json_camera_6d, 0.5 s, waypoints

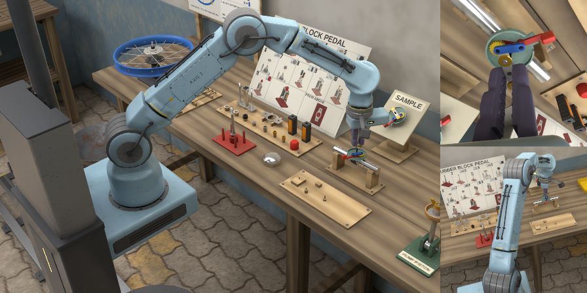R 373 -15 1445, 7 82 57, -98 15 -9, 8. Camera 1768, -7 -82 -57
{"arm": {"position": [0.373, -0.015, 1.445], "rotation": [0.161, 0.555, -0.816, -0.985, 0.147, -0.095], "gripper": 0.008}}

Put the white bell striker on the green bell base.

{"arm": {"position": [0.374, 0.001, 1.456], "rotation": [0.161, 0.555, -0.816, -0.985, 0.146, -0.095], "gripper": 0.013}}
